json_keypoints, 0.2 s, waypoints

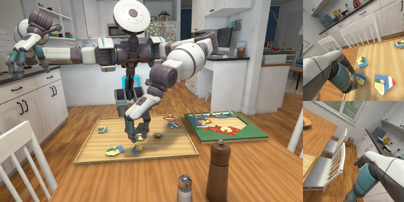R 519 -538 312, 0 0 -100, 82 -57 0, 119, tips 21 -14 152, 30 130 154, 6 130 155. L 830 -145 70, -1 1 -100, -35 94 1, 11, tips 21 -36 153, 23 -81 155, 8 -54 93. Base. Camera 1424 -269 407, -91 28 -31, 30 95 -4
{"right": {"points": [519.2, -538.3, 432.1, 462.2, -498.4, 312.2, 576.5, -577.4, 312.0], "thumb": [21.3, -13.6, 151.9], "index": [29.9, 129.6, 153.6], "middle": [5.8, 130.3, 154.5]}, "left": {"points": [831.6, -146.3, 190.1, 824.7, -130.3, 70.4, 835.7, -159.6, 69.9], "thumb": [21.1, -35.8, 153.1], "index": [23.2, -80.6, 155.2], "middle": [8.3, -54.3, 93.0]}, "base": [0.0, 0.0, 0.000]}

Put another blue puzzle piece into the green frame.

{"right": {"points": [519.0, -537.6, 432.6, 462.0, -497.7, 312.7, 576.3, -576.7, 312.6], "thumb": [21.2, -13.5, 151.9], "index": [30.0, 129.5, 153.6]}, "left": {"points": [832.2, -152.7, 181.3, 826.2, -137.2, 61.4, 837.1, -166.6, 61.2], "thumb": [21.2, -36.4, 153.1], "index": [23.1, -79.9, 155.1], "middle": [8.2, -54.4, 93.2]}, "base": [0.1, 0.1, 0.000]}
